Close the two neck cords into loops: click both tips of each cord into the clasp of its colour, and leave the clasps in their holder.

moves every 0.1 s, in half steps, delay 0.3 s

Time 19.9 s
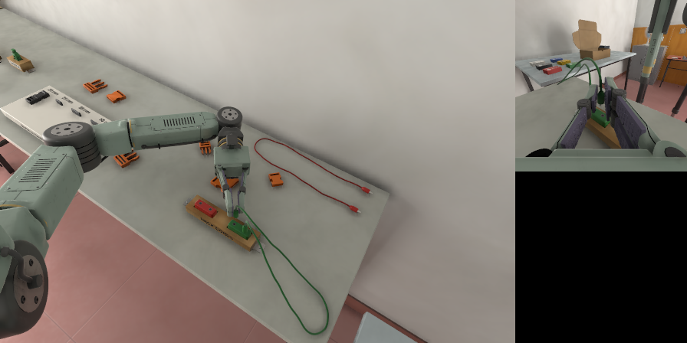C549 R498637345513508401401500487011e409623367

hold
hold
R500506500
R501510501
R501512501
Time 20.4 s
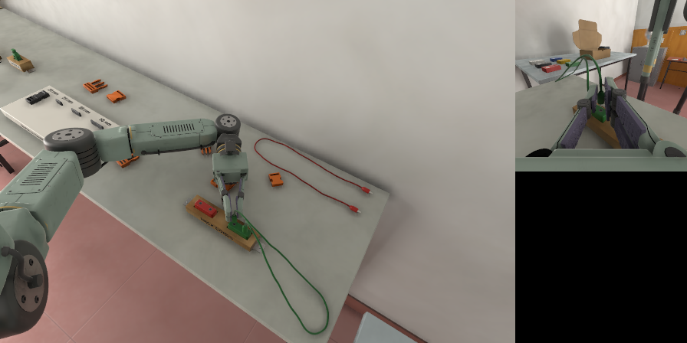C549 R498639344513507401401500486011e409624367

R500512500
R500510500
R499510501
hold
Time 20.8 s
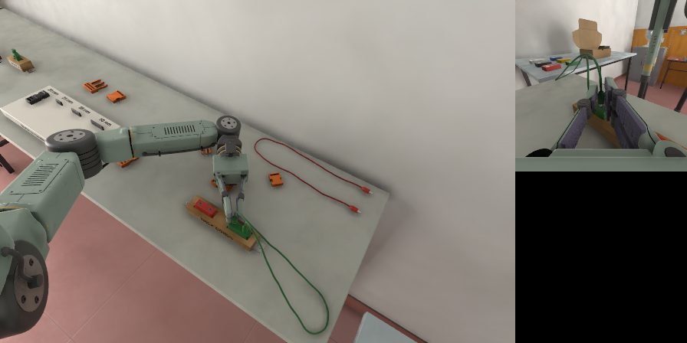C549 R498642345513507401401500486011e409625367

R500506500
hold
hold
R501510499
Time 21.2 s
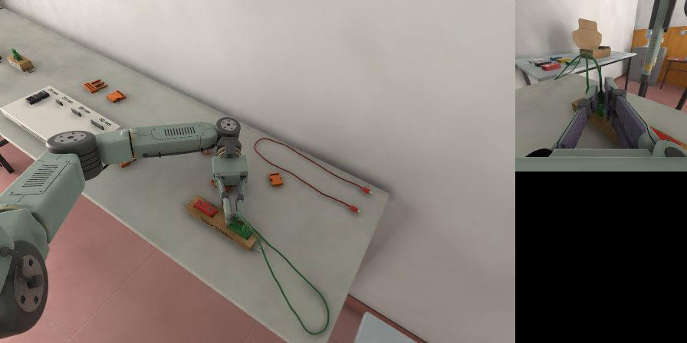C549 R498642345514507401401500486011e409626366

R501516499e501498501
R501520499
R501520499
R500514500
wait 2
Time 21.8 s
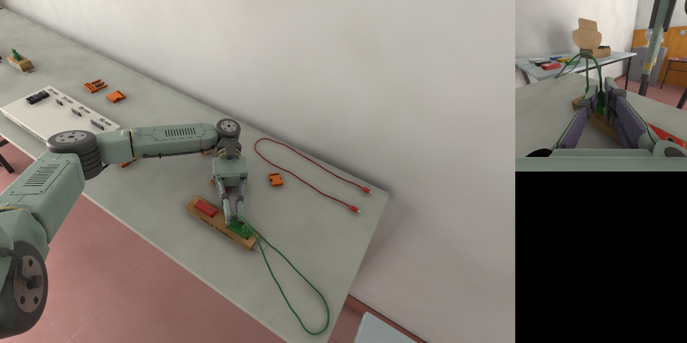C549 R498644345514506401401500486011e410626367

R501508499
R501502499504500501515
R501500499
hold
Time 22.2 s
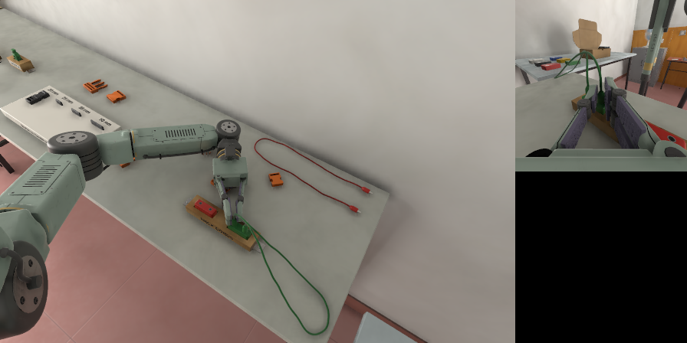C549 R498644345514506401401500486011e410626366

hold
hold
hold
hold
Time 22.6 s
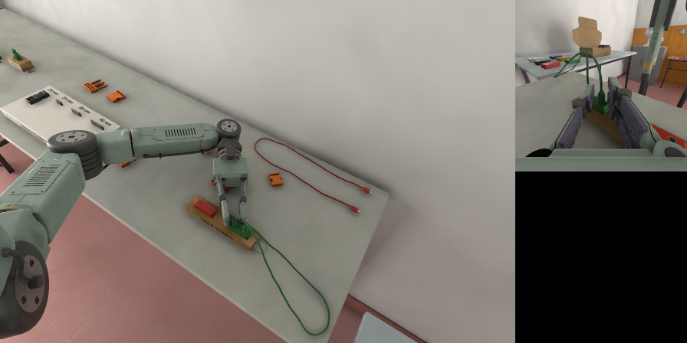C549 R498644345513507401401500487026e410626367

hold
R497498516
R495492530
R496478529507500501500
R500466516517500502500
R499460504536500505500
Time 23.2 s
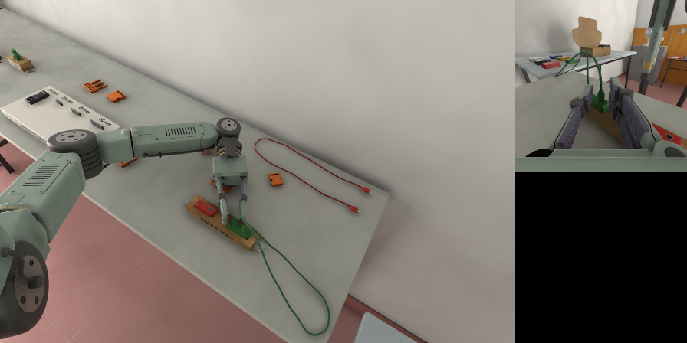C549 R498643348514508401401500486026e410625367

R500466500550500507508e477410514
R499472499557500508500e478396513
R500478497557500508500
R500484497557498508500
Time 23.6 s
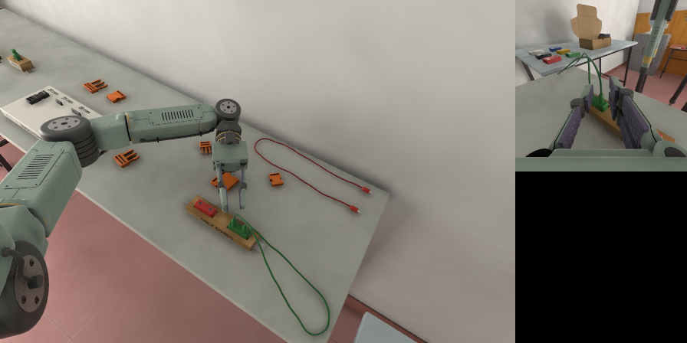C549 R498636349513530406401500487027e408612370

R503486497557496508500
R505488497556486509500
R511490499553476512500
R519494503549464514500
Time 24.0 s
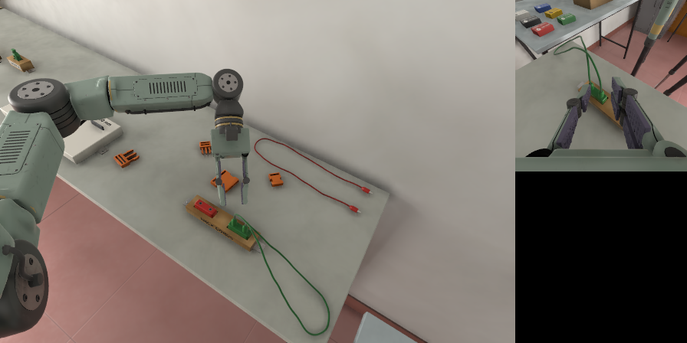C549 R498632349511566426401500486034e404593370

R529494507545454516500
R536496511541444517500e513412479
R543498512537438519500e532442491
R549500511531434522500e552484508
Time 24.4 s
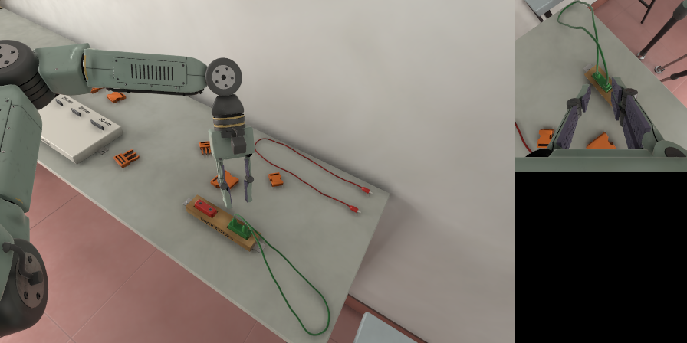C549 R501631349516587453405499468034e401578368

R553500515525428523500e573506517
R561502519521422524500e592510517
R562502520516420525500e604500509
R566504521511416523500e611504505
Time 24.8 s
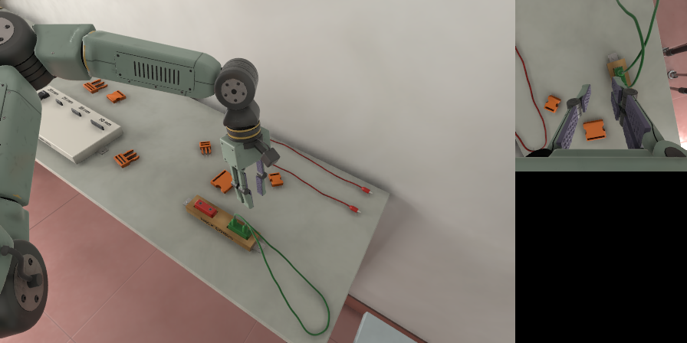C549 R511631352515598486433500425034e412567367

R569504524507412522500e613500496
R571508525503410518500
R571506528500408516500
R574506528499404510500
